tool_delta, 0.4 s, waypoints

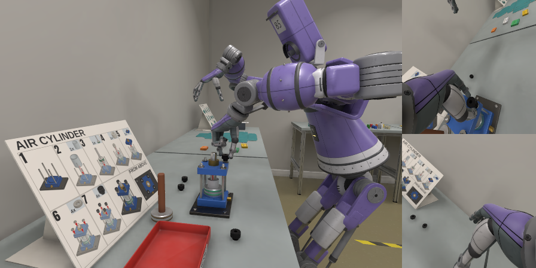R 36 11 1105, 0 100 0, -100 0 2, 96, tips 15 -12 123, 21 106 124, 4 106 125, -13 107 122. L 82 185 764, 0 100 -1, 64 -1 -77, 16, tips 15 -25 124, 15 -69 125, 7 -43 72, -10 -40 64. Base. Camera 350, 0 16 99, 100 0 0

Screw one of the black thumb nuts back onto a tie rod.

R500500500 L501499500500501423501t501500500i500501500m500499502r500500501 B500500500
